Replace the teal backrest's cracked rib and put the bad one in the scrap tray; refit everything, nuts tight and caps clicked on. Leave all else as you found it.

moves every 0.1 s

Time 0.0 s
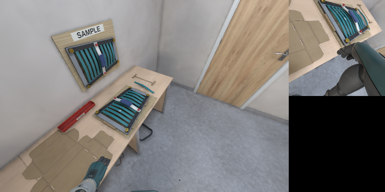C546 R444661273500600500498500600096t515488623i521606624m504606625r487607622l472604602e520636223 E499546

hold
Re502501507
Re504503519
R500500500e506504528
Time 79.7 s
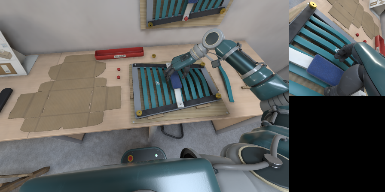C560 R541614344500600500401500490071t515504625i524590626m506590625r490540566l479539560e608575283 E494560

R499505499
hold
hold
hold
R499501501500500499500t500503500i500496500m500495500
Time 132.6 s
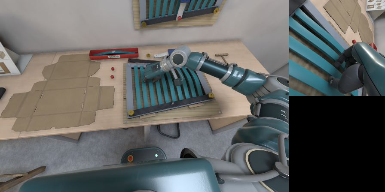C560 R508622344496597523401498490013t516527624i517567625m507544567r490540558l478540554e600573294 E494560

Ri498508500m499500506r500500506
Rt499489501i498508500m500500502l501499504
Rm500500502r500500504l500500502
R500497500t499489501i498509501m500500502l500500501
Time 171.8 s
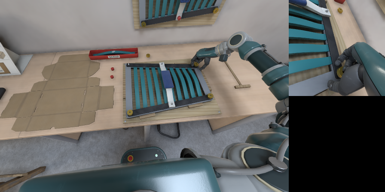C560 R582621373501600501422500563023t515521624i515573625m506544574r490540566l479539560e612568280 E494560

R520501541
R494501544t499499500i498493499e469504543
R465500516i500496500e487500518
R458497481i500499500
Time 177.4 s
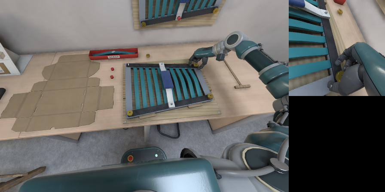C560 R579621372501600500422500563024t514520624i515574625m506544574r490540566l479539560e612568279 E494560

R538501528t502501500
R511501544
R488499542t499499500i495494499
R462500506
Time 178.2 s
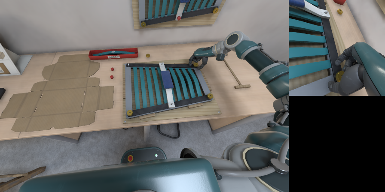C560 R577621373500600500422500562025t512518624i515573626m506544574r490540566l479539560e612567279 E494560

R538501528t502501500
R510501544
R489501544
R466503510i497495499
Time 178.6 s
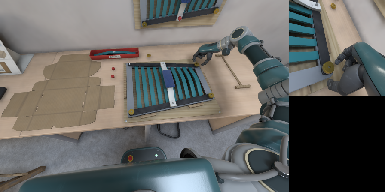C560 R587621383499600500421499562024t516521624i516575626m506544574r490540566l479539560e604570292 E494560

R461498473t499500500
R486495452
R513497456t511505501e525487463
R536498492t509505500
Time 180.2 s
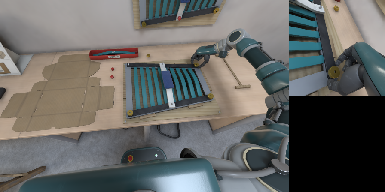C560 R581622378500600500422500563023t516521624i515573626m506544574r490540566l479539560e608570285 E494560

R500499499
hold
R499500499
Rt500501500i500497500
Rt500504500i500494500
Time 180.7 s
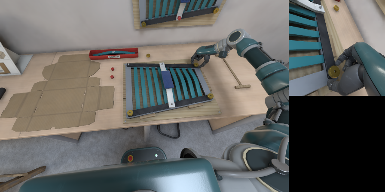C560 R582622378500600500422500563023t515521624i515573626m506544574r490540566l479539560e608570285 E494560

hold
Rt500504500i500494500
Rt500503500i501494500
Rt500503500i500499499
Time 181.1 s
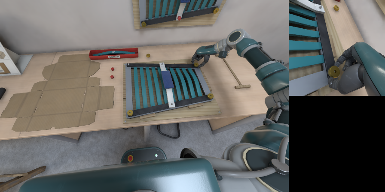C560 R581622378500600500422500563016t515525624i515568626m506544574r490540566l479539560e608570285 E494560

Rt500504500i500500499
Rt500501500
Rt501512497i502483496m500500499r500500499l500500499
Rt502526490i505468488m500500497r500500497l500500497
Rt504538482i508458479l501500497
Rm500500497r500500497
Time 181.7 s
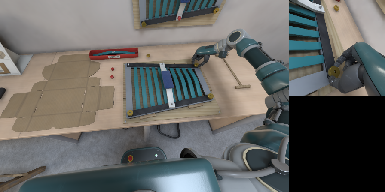C560 R581622378500600500422500563011t515529624i516565625m506544572r490540563l479539557e608570285 E494560

Rm500500497r500500497l501501497
Rm500500497
R500499499500501500500m500500497r500500497l500500498
R499499499500505500500m500500497r500501497l500500498
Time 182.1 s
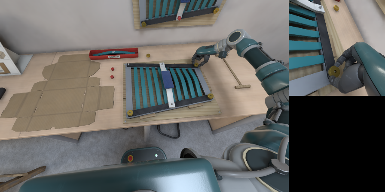C560 R582622378500600500423500563011t515530624i515566625m506544568r490540560l479540554e608570285 E494560

R499499499500511500500
R500499499500514500500t506537482m500500497r500501498l500501498
R500499499500515500500e506494492
R500499500500515500500m500500497r500501498l500501498
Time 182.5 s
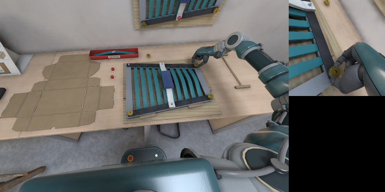C560 R581622378499600500436500576011t511530623i516566625m506544565r490541558l479541552e610569282 E494560

R501499500500515499500
R501499500500512499500t511537482i507461480m500501498r499501499l500501499
R501499500501509499500
R502499500501507500500t514537482r500502499
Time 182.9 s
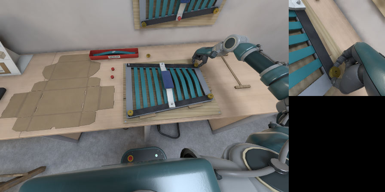C560 R581622378500600500447500585011t509529623i517565625m506545562r490542556l478542551e612567280 E494560

R499499499500499500500
Rt515538482
hold
hold
Rt515539481i507462481
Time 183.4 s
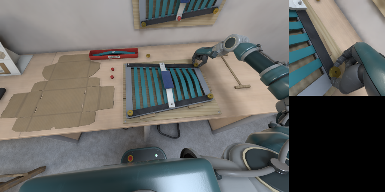C560 R581622378500600500445500584011t510529623i516565625m506545562r490543556l478542551e612567280 E494560

Rt512530488i504470487
R500499499500497500500t503511497i501489497
R500499499500495500500t494500500i500501500
R500499499500496500500t494499500i499502500
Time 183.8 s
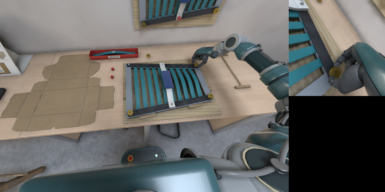C560 R581622378499600500443500582012t515528624i517565625m506545562r490543556l478542551e611568280 E494560

Rt495499499i500502500
Rt497499499i500502500
Rt499494500i500505500m500499502r500499501l500499501
Rt502489500i499511499m500499506r500499502
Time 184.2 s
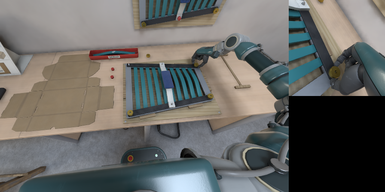C560 R581622378499600500441500581016t510526623i516569625m506545562r490543556l478542551e611568280 E494560

Rt504492501i499509500r500498506l501498505
Ri499503500m500500506r500499504l501499504
Rt503500500m500500506r500498506
R499496499r500499505l501499503
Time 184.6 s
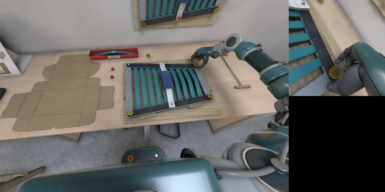C560 R581622378499600500441500581029t513517624i515577625m506544570r490541561l479540555e611568280 E494560

R499491499t501501500m500500503
R499484499l500499502
R499480499l500500502
R489479503m500500501r500500501
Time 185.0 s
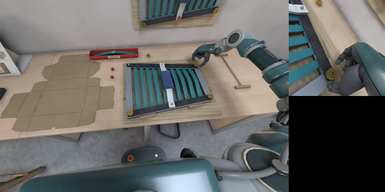C560 R581617378499600500441500581028t515518624i515576625m506544574r490540565l479539558e612566280 E494560

R473482510
R455487517
R444491522
R439494524500500499500
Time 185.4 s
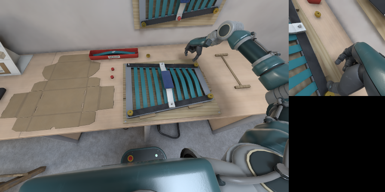C560 R569612383499600500441500581028t515518624i515576625m506544574r490540566l479539559e606567289 E494560

R438497524e468503537
R438499524
R438500524
R438503523
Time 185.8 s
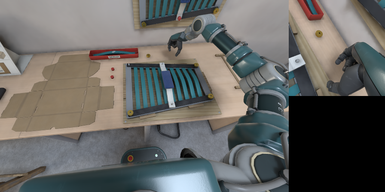C560 R544611393500600499441501581027t515518624i515576625m506544574r490540566l479539559e592569304 E494560

R438505524
R440509523501501499500
R441513523
R449518519e452501520
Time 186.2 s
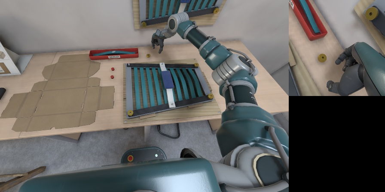C560 R517615405500600499442501581027t515518624i515576625m506544574r490540566l479539559e572571315 E494560

R463523513e461505513
R480520507
R492512502
hold
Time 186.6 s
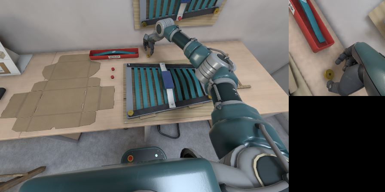C560 R507623409500600500442501581027t515518624i515576625m506544574r490540566l479539559e561572319 E494560

hold
R499499499
hold
hold
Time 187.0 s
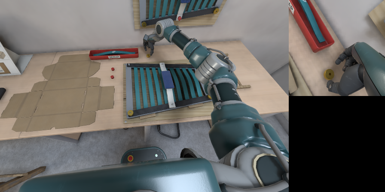C560 R507623409500600500442500581027t515518624i515576625m506544574r490540566l479539559e561572319 E494560

R500504499
R501509500
R500512500t500505500i500495500m500500499r500500499
R499510500t500502500i500498500m500499500r499500500
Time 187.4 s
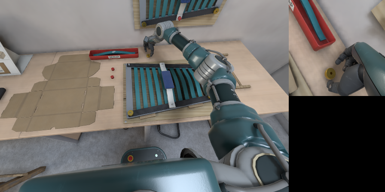C560 R507625410500600500442500581027t515518624i515576625m506544574r490540566l479539559e560574319 E494560

R499509499t500503500i500497500
R500508499t501500500i500499500
R500507499t501500500
R499505499t500499500m500501500
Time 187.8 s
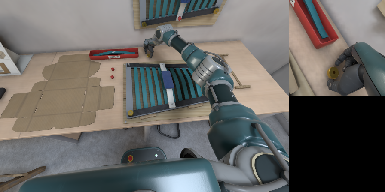C560 R507630410500600500442500581022t515521624i515573625m506543574r490540566l479539560e559575318 E494560

R499502498t499500500
hold
hold
Rt500503500i500498500
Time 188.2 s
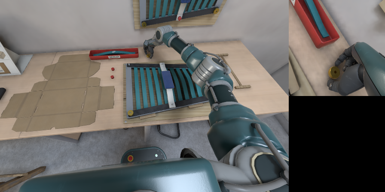C560 R507630410500600500442500581023t515521624i515573625m506544574r490540566l479539560e559576318 E494560

Rt500505500i500495500
hold
Rt500504500i500495500
Rt500504500i500495500
Rt500501500i500495500
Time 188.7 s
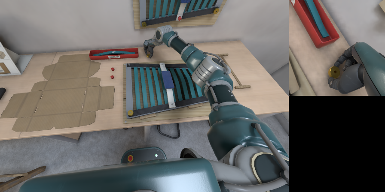C560 R507630410500600500442500581015t515526624i515567626m506544574r490540566l479539560e559576318 E494560

Rt500503499i500497499
Rt501508498i501492498m500500498r500500498l500501498
Rt502514496i502488496m500500497r500500497l501500497
Rt501514496i502487496m500500497l501500497
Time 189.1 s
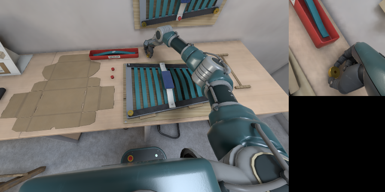C560 R507630410500600500442500581013t515527624i515566625m507544573r490540564l479539558e559576318 E494560

Rt501514497i502486496m500500497r500500497l501501497
Rm500500497r500500497l501500497
Rm500500497l500500498
Rm500500497r500501497l500500498
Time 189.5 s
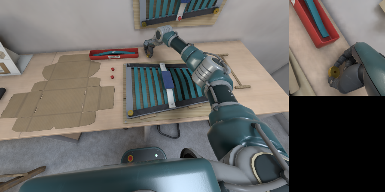C560 R507630410500600500442500581013t515527624i516565625m507544569r490540561l479540555e559576318 E494560

hold
Rm500500497r500501497l500501498
hold
Rm500500497r500501498l500501498
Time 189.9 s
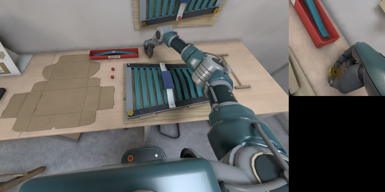C560 R507630410500600500442500581013t515527624i516565625m507544565r490541558l478540552e559576318 E494560

R499495499
R499491499
R500486499m500501499r500501499l500501500
R499483497
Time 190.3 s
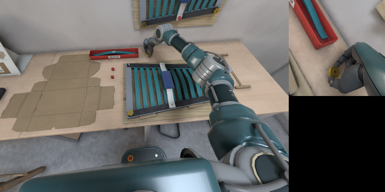C560 R507628410500600500442500581013t515527624i516565625m507544563r490542556l478541551e559575319 E494560

R493475493500499500500
R485469486500496500500
R474468477500494500500e508488500
R466473469500492500500
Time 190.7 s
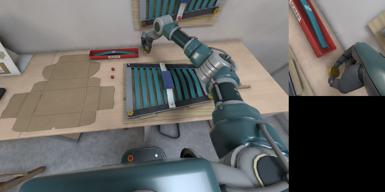C560 R502617405500600500438500579013t515527624i515565625m507545563r490543556l478542551e563571319 E494560

R461479464500491500500
R459484463500491500500
R459489463500491500500
R460493464500491501500
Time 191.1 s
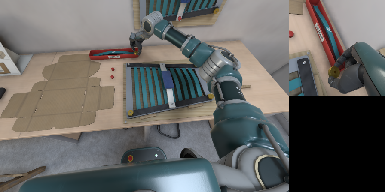C560 R486610391500600501429499570013t515527624i515565625m507545563r490543556l478542551e563570319 E494560

R466500469499492500500
R475505477499494500500
R486504488
hold
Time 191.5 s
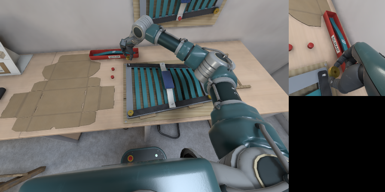C560 R476611382500600500423500564013t515527624i515565625m507545563r490543556l478542551e560572319 E494560

R499499499
R500499499500499500500
hold
hold
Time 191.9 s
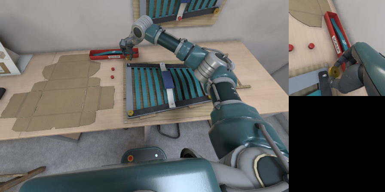C560 R475611382500600500423500563013t515527624i515565625m507545563r490543556l478542551e560572319 E494560

R499506499
R499513499e500503499
R499516499
R499512499t500514496
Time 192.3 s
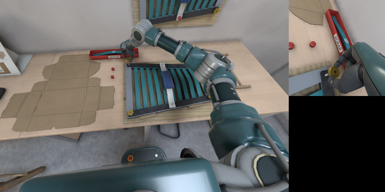C560 R475615382500600500423500563013t515527624i515565625m507545563r490543556l478542551e560572319 E494560

R499510499
R499508499
R500505499
R500503499
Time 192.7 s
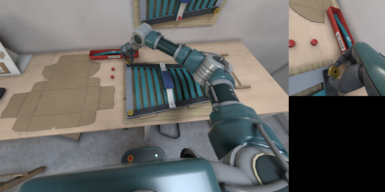C560 R475618382500600500423500563013t515527624i515566625m507545563r490543556l478542551e560574319 E494560

R500503499
R499503499
R499503499
R499502499
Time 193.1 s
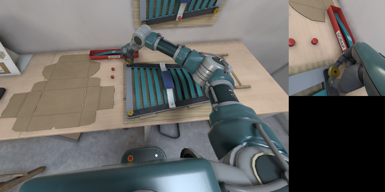C560 R475620382500600500423500563013t515527624i515566625m507545563r490543556l478542551e560575319 E494560

R499502499
R499502499
hold
hold
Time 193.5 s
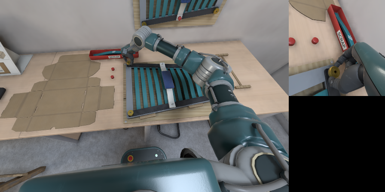C560 R475621382500600500423500563013t515527624i515566625m507545563r490543556l478542551e560575318 E494560

hold
Rt500510497i501489497
Rt500503499i500496499
Rt500499500i500501500
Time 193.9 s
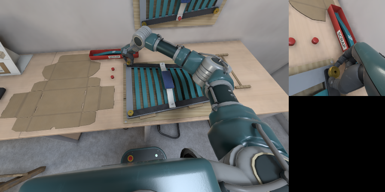C560 R475621382500600500423500563014t515527624i515566625m507545563r490543556l478542551e560575318 E494560

Rt500499500i500502500
Rt500499500i500502500
Rt500498500i500502500
Rt500495500i500505500m500499502r500499501l500499501
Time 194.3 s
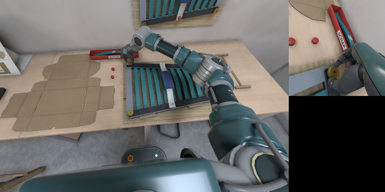C560 R475621382500600500423500563017t514525624i515568625m507545563r490543556l478542551e560575318 E494560

Rm500499505r500497503l500500503
Rm500498507r500498506l500499504
Rm500499507l501497504
Rm500500506r500500503l501498504
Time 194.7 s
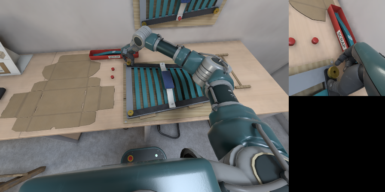C560 R475621382500600500423500563022t514521624i515573625m507543569r490540561l478541555e560575318 E494560

Rr500500502l501499504
Rr500500502
Rr500500502
Rr500500502
R499500498m499500501r500500502
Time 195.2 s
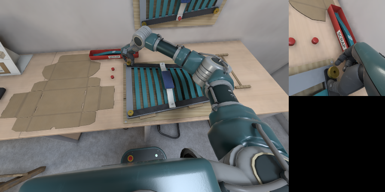C560 R475621382500600500423500563023t514520624i515573625m507543574r490540565l479539559e560575318 E494560

R499502498
R500504496
R500503482
R503501472
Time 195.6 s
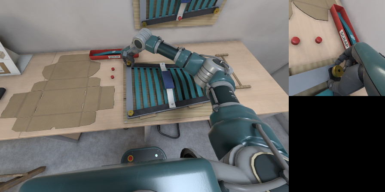C560 R475622377500600500423500563023t514520624i515573625m506543574r490540566l479539559e561576317 E494560

R516499494
R526499526
R508500544
R486501541i498493499
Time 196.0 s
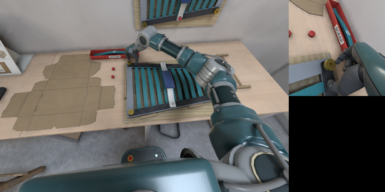C560 R481622385500600500422500563025t514520624i516577626m506543574r490540566l479539559e563576318 E494560

R460499502i499496499e466495510
R460497470502501499500i499499500
R488498455t504502500
R516498461t513508501
